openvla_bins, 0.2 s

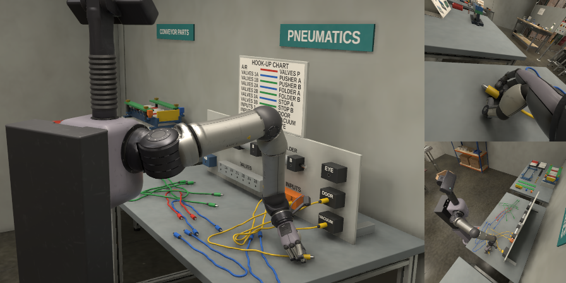R 262 333 1386, 49 87 12, -17 22 -96, 15, tips 14 20 91, 14 59 92, 5 36 62, -8 34 56. Base. Camera 1488, 1 -97 -23

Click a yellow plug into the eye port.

128 128 128 128 128 128 25 128 130 128 128 125 128 128 128 128 128 128 128 128 128 128
